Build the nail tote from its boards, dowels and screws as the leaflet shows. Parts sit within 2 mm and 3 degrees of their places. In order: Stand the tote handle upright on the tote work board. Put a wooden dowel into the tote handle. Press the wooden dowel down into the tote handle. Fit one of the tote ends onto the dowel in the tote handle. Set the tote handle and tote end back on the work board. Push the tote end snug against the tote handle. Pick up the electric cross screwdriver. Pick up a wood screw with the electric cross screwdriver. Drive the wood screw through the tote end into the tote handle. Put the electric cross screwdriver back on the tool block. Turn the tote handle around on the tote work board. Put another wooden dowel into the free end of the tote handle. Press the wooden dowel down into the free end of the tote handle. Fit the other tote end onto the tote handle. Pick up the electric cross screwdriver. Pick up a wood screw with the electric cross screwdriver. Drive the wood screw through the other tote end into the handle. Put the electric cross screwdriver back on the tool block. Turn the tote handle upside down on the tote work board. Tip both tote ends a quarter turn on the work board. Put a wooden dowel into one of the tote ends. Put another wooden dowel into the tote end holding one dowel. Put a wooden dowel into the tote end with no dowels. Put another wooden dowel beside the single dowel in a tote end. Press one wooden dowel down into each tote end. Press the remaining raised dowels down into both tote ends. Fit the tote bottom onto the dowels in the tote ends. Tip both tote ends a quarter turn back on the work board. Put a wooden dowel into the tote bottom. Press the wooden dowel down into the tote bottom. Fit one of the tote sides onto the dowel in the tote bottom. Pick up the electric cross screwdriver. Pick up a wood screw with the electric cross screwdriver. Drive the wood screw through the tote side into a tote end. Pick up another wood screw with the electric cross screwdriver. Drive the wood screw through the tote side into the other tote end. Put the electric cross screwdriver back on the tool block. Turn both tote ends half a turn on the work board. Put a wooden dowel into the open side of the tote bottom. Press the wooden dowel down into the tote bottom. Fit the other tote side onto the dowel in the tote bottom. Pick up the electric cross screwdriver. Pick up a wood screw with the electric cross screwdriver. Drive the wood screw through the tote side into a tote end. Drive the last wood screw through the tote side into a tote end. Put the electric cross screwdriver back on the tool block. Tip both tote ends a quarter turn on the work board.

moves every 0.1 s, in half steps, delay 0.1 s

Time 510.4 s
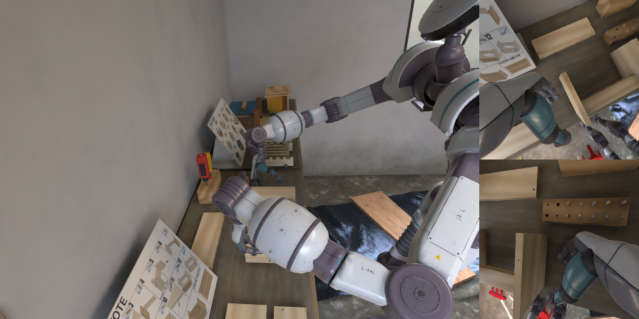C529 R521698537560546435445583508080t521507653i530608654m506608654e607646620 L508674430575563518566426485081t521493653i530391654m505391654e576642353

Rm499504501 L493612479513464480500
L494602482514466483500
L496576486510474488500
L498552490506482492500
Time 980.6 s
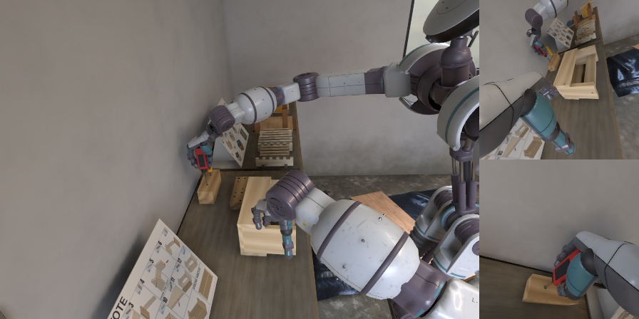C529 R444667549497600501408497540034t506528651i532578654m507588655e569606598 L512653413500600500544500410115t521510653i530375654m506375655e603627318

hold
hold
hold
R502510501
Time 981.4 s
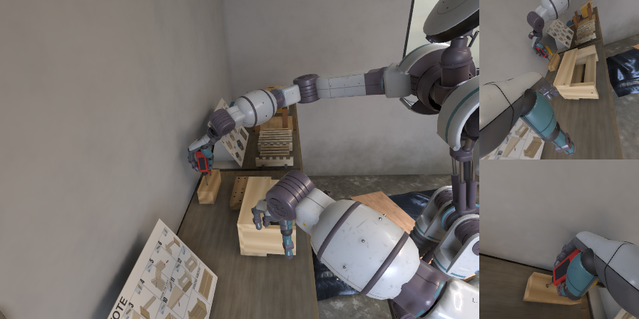C529 R444671549497600501408497539034t506528651i532578654m507588655e570608597 L512653413500600500544500410115t521510653i530375654m506375655e603627318

R501530498
R501520498
R503514500
hold
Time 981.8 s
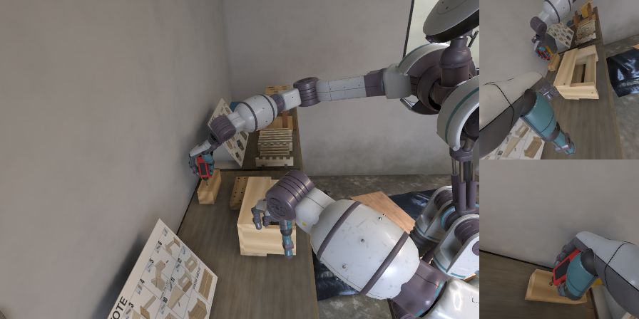C529 R444678549497600501408497540034t506528651i532578654m507588655e570612596 L512653413500600500544500410115t521510653i530375654m506375655e603627318

hold
R500498500
hold
hold
hold
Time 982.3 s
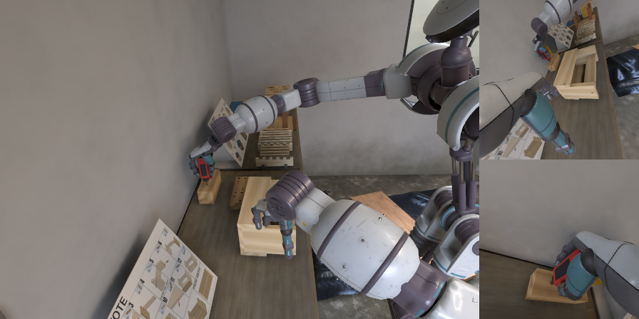C529 R444679549497600501408497540034t506528651i532578654m507588655e570612596 L512653413500600500544500410115t521510653i530375654m506375655e603627318

R500500500t510540488i498478491m500482494
hold
R500502500
hold
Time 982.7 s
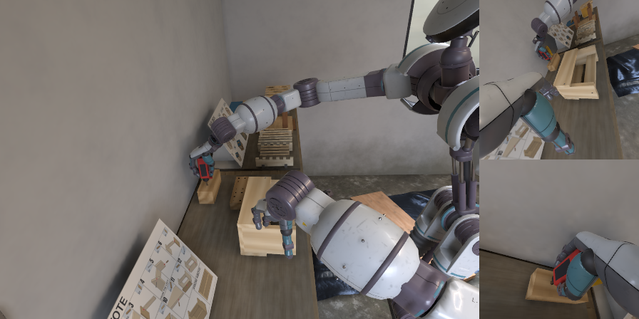C529 R444679549497600501408497540034t505528651i531578654m508588655e570612596 L512653413500600500544500410115t521510653i530375654m506375655e603627318

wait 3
R500502500t505521496i499489496m500491497
Rt501500500i500499500m500499500
Rt500499500i500501500m500501500
hold
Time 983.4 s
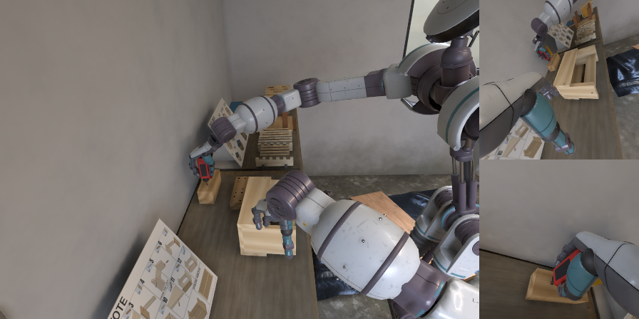C529 R444679549497600501408497540037t504527651i531579654m508589655e570613596 L512653413500600500544500410115t521510653i530375654m506375655e603627318

Rt501500500i500501500m500501500
Ri500501500m500501500
Rt502496500i500505500m500505500
Rt510494501i499513500m499508499
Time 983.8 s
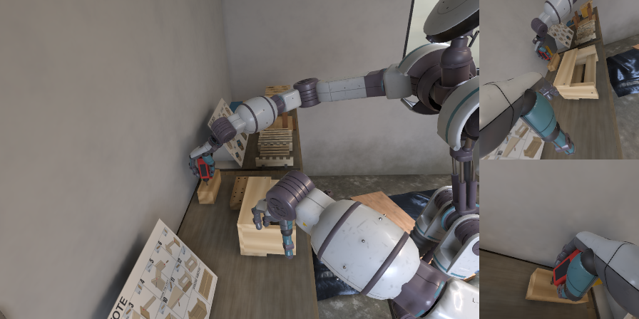C529 R444679549497600501408497539040t505525651i531580654m508591655e570613596 L512653413500600500544500410115t521510653i530375654m506375655e603627318

R500502500t514491502i499516500m498510499
Rt513492502i499515501m498510500
Rt508492501i500512501m499509500
Rt503491501i500511501m500510500
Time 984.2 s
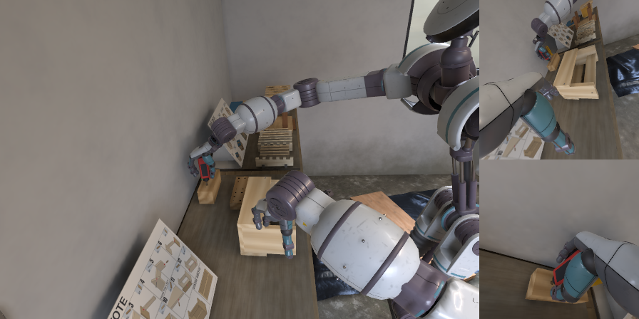C529 R444679549497600501408497539063t519516653i530598655m506602655e570613596 L512653413500600500544500410115t521510653i530375654m506375655e603627318

Rt502490500i500511499m500510499
Ri500508499
Rm500503500
Ri500502500m500499500
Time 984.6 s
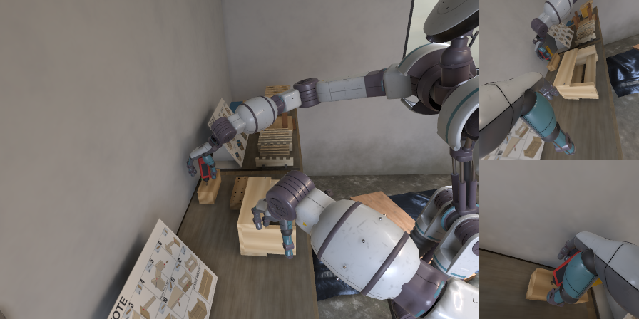C529 R444679549497600502408497539085t521506653i530610654m506613654e570613596 L512653413500600500544500410115t521510653i530375654m506375655e603627318

R500494500
R500482500
R499460502
R499436502
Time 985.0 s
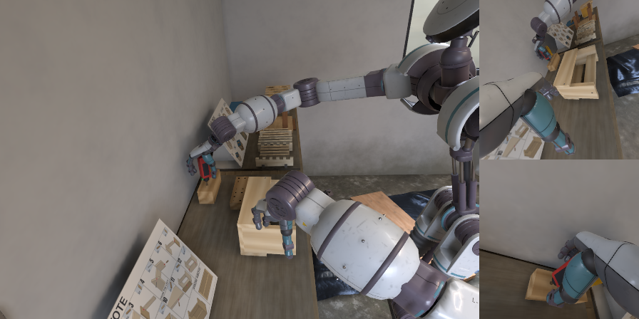C529 R444677549497600501408497539086t521505653i530611654m506612654e570612596 L512653413500600500544500410115t521510653i530375654m506375655e603627318

R500420500
R500410500e495456509
R500410500e494454508
R498412499e493456505
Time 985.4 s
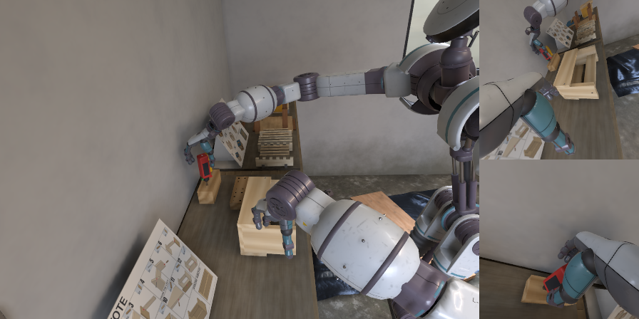C529 R444661549497600501408497540086t521505653i530611654m506612654e570606598 L512653413500600500544500410115t521510653i530375654m506375655e603627318

R498428499
R500446500
R499470502
R500486500
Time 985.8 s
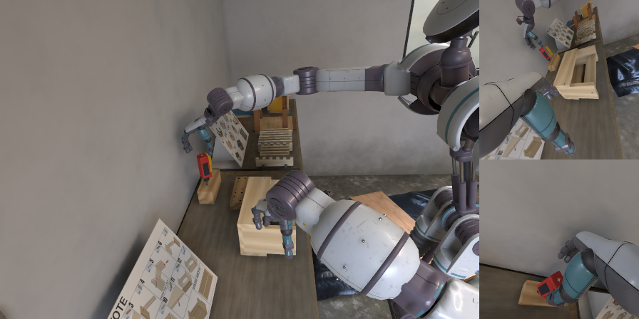C529 R444648549497600501408497540086t521505653i530611654m506612654e569599599 L512653413500600500544500410115t521510653i530375654m506375655e603627318

hold
hold
hold
R499500502500490500500t500502500i500498500
R500502503500478500500t500507500i500495500m500498500
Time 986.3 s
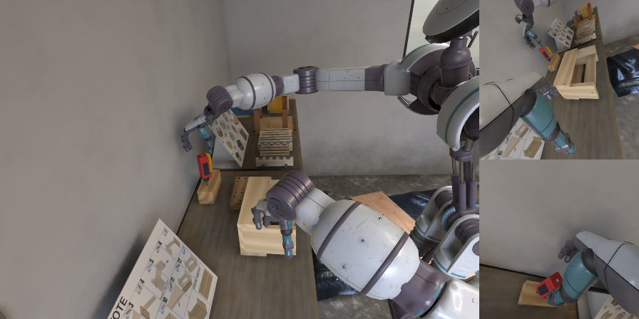C529 R444647549497600501408497540086t521505653i530611654m506612654e569599599 L512653413500600500544500410115t521510653i530375654m506375655e603627318

R503502505501464498500t500502500i500498500
R505502507500454497500m500497500
R504502508498448499500e523498526
R504502508498446499500
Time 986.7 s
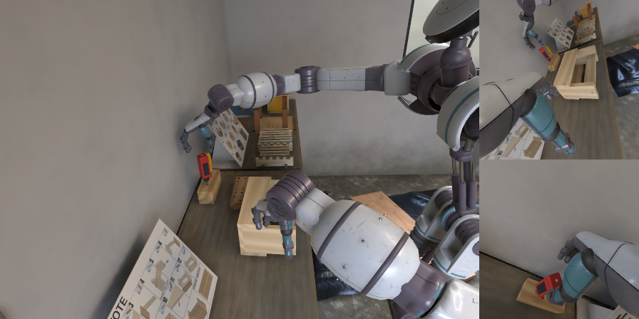C529 R444647550498600502402498518080t521509653i530608654m506610654e571599602 L512653413500600500544500410115t521510653i530375654m506375655e603627318

R504500508498446499500
R504502508497446497500
R504502508497446497500
R504500508497448497500
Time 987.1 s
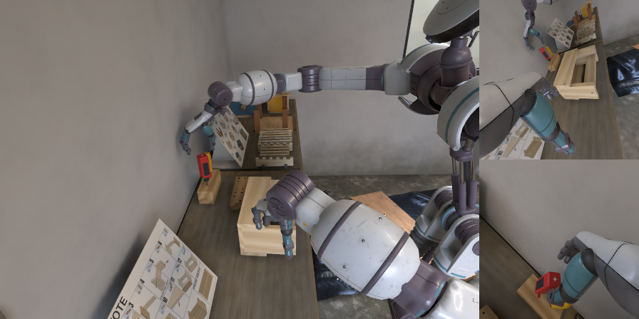C529 R445648551499600501402499481080t521508653i530609654m506608654e574600605 L512653413500600500544500410115t521510653i530375654m506375655e603627318

R503500505498458499500
R502502504498470499500
R500502500498482499500
R500500500
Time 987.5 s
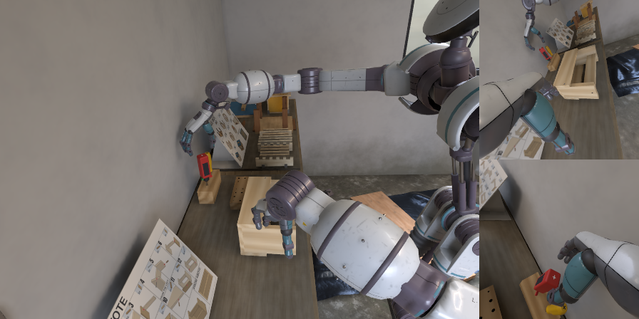C529 R446648552500600500412500453080t521508653i530609654m506608654e574602605 L512653413500600500544500410115t521510653i530375654m506375655e603627318

hold
hold
hold
hold
R499500502
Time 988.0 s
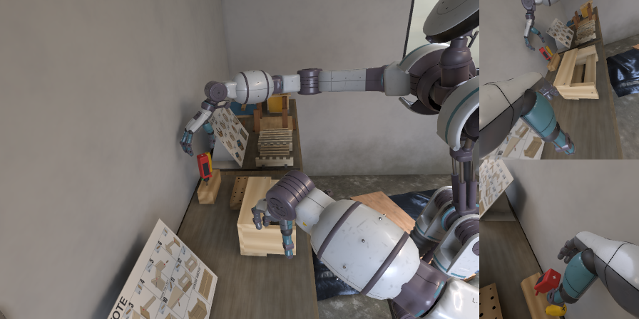C529 R446648552500600500413500450080t521508653i530609654m506608654e574602604 L512653413500600500544500410115t521510653i530375654m506375655e603627318

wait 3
R500510500t500504500i500495500m500497500e502496501
R500522500t500506500i500494500m500495500
R500538500i500494500m500495500
R500550500t500501500i500499500m499500500
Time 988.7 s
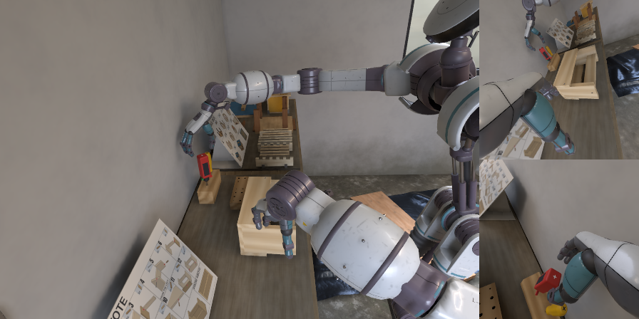C529 R446650552500600500413500450075t521510653i530605654m506606654e574602604 L512653413500600500544500410115t521510653i530375654m506375655e603627318

R500554500t500504500i500497500m500499500
R500550500t500501500i500498500m500499500
R500538500t500504500i500496500m500495500
R500530500t500503500m500495500
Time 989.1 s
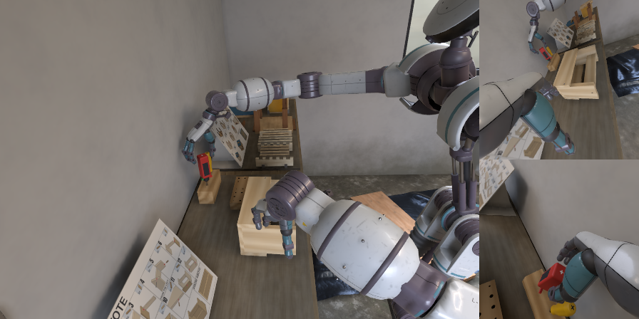C529 R446660552501600500413500450068t521514653i530601654m506604654e574607603 L512653413500600500544500410115t521510653i530375654m506375655e603627318

R500520500t500501500i500499500m500499500
R500514500t500505500i500496500m500499500
Rt500499500i499500500
Rt500504500i500497500m500498500
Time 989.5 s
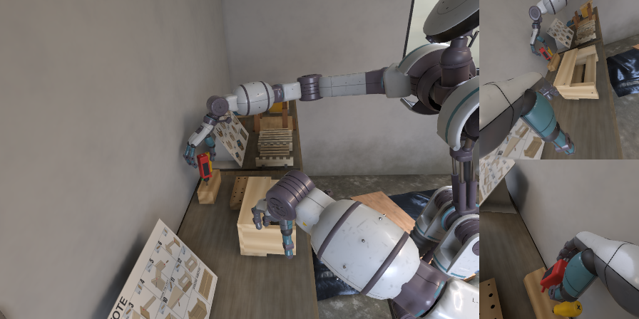C529 R446664552500600500413500450063t521517653i530599654m506601654e574609603 L512653413500600500544500410115t521510653i530375654m506375655e603627318

Rt500501500i500499500m500499500
Rt500504500i500495500m500496500
Rt500504500m500495500
Rt500504500i500495500m500495500
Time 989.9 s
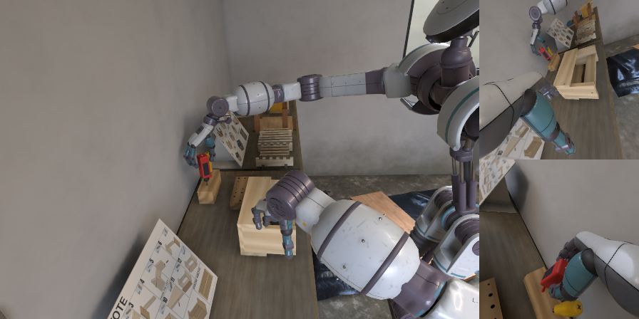C529 R446665552500600500413500450056t522520653i530595654m506598654e574609603 L512653413500600500544500410115t521510653i530375654m506375655e603627318

Rt500504500i500496500m500495500
Rt500503500i500496500m500495500
Rt500503500i500496500m500495500
Rt500503500i500496500m500495500
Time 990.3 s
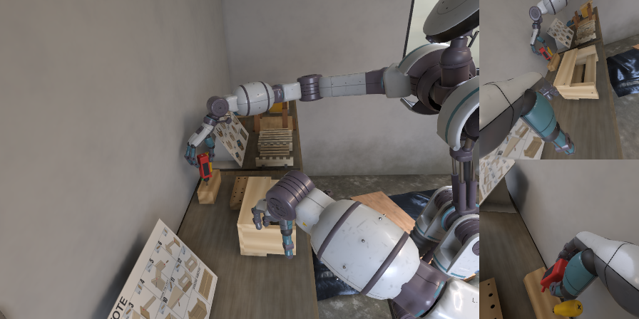C529 R446665552500600500413500450046t522524653i530590654m506591654e574609603 L512653413500600500544500410115t521510653i530375654m506375655e603627318

Rt500504500i500496500m500495500
Rt500504500i500501500m500495500
Rt500504500m499500500
Ri500498500m500499500
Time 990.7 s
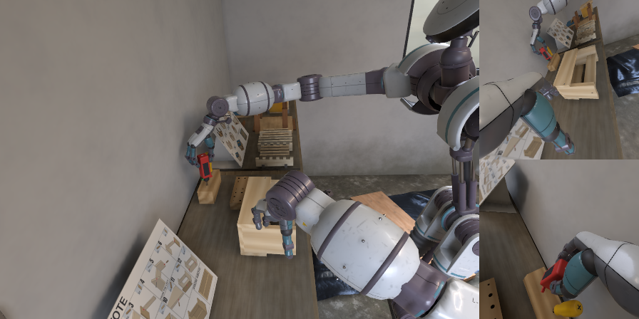C529 R446664552500600500413500450040t522527653i530588654m506587655e574609603 L512653413500600500544500410115t521510653i530375654m506375655e603627318

Rt500507499i500494499m500498499
Rt500510498i500491499m501495499
hold
Rt500511498i500492499m500494499
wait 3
R500502500500508500500
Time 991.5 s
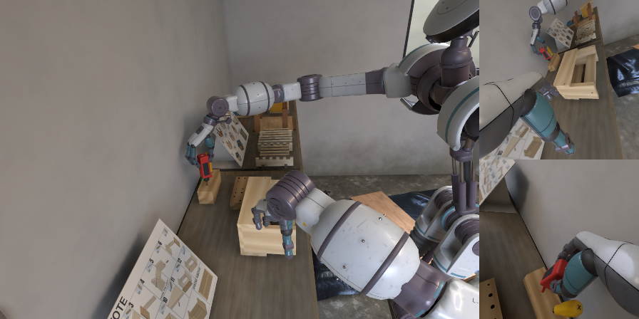C529 R446664552500600500413500450037t522528653i530586655m506586655e574609603 L512653413500600500544500410115t521510653i530375654m506375655e603627318

R500502500500516500500
R500500500500522500500e505488509
R500502500500524500500
R500502500501526498500
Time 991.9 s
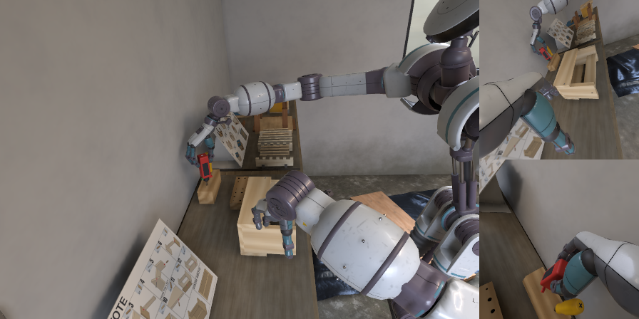C529 R446664552500600499409500458037t521528653i530586655m505586655e575608604 L512653413500600500544500410115t521510653i530375654m506375655e603627318

R498502499501526498500
R498502499502526501500
R500502497502526501500
R501502498500526500500
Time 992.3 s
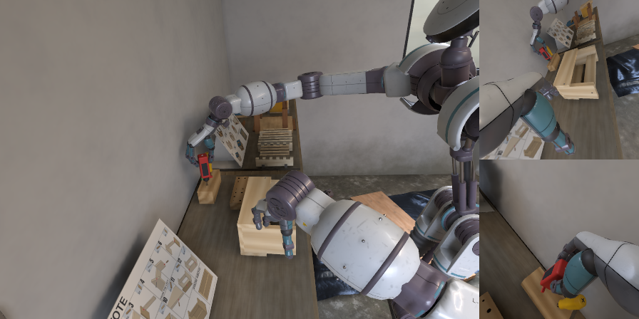C529 R445664552500600500403500475037t521528653i530586655m505586655e575607605 L512653413500600500544500410115t521510653i530375654m506375655e603627318

R500502497500526500500
R498502499500526500500
R498502499501526498500
R498502499501522498500e494492495
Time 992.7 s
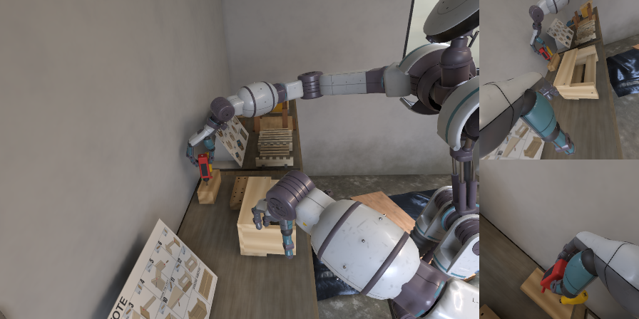C529 R445664552500600500400500493037t521528653i530586655m505586655e575607604 L512653413500600500544500410115t521510653i530375654m506375655e603627318

R500500497502518501500
R498500499502512501500
hold
hold
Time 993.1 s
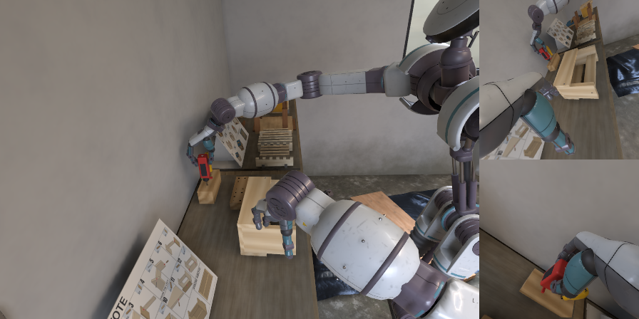C529 R445664552500600500400500506037t521528653i530586655m505586655e574606604 L512653413500600500544500410115t521510653i530375654m506375655e603627318

hold
hold
Rt502512498
hold
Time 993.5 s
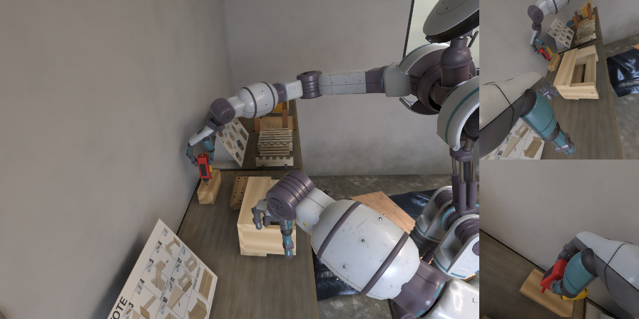C529 R445664552500600500400500507037t521528653i530586655m505586655e574606604 L512653413500600500544500410115t521510653i530375654m506375655e603627318

hold
hold
Rt501508499i500495499m500497499
Rt500502500i500499500m500499500
Rt500499500i500501500m500501500
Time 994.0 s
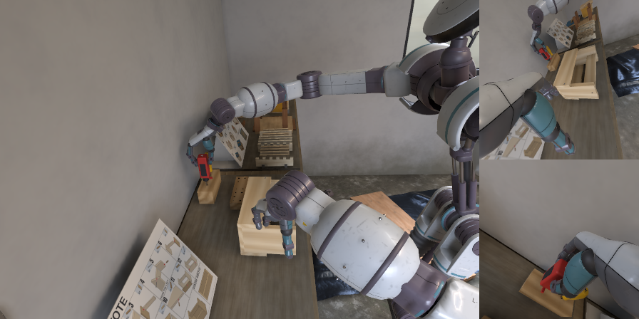C529 R445664552500600500400500507039t522527654i530586655m505586655e574606604 L512653413500600500544500410115t521510653i530375654m506375655e603627318

hold
Rt500499500i500501500m500501500
Ri500501500m500501500
Rt500496500i500504500m500504500
hold
Rt500497500
Rt500501500
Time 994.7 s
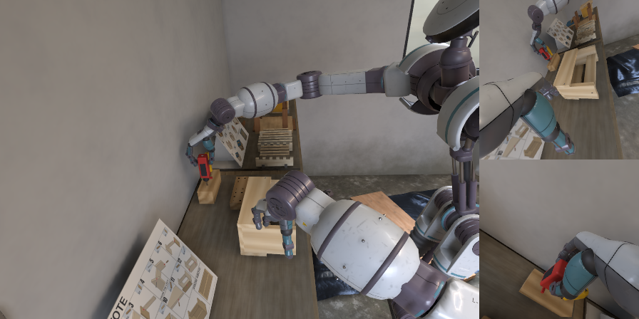C529 R445664552500600500400500507047t522523654i530591655m505591655e574606604 L512653413500600500544500410115t521510653i530375654m506375655e603627318

Rt500501500i500501500m500502500
Rt500497500i500505500m500505500
Rt500493500i500508500m500508500
Rt500490500i500510500m500510500
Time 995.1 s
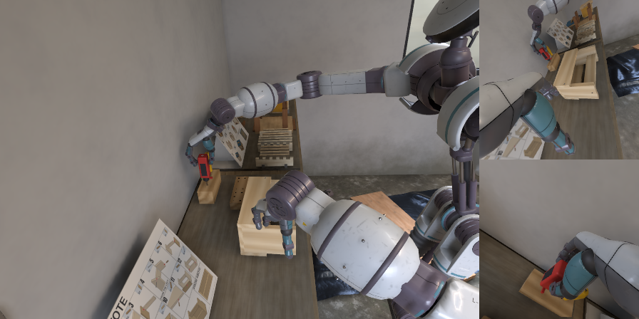C529 R445664552500600500400500507051t522522654i530594655m505594655e574606604 L512653413500600500544500410115t521510653i530375654m506375655e603627318

Rt500492499i500508499m500508499
hold
Rt500497500i500502500
Rt500499500
